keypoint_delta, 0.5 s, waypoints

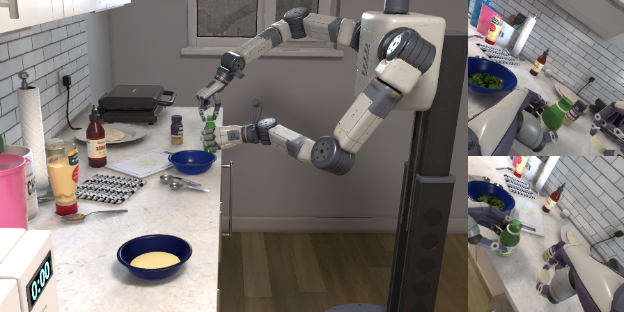R -87 486 1903, 1 100 0, -91 0 -42, 14, tips 14 26 124, 15 66 125, 6 45 63, -10 43 56, -22 42 51. L -75 516 1779, -57 30 76, 81 6 58, 39, tips 14 -17 124, 21 -70 126, 4 -71 125, -12 -67 122, -28 -66 109. Camera 585, 1 32 95, 100 -2 0

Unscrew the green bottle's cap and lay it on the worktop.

R499571506487499494513499506t501513497i502488497m500500501r500499500l500500500 L500500500488500491512501508t502459486i499523493m500512496r501505499l500500500
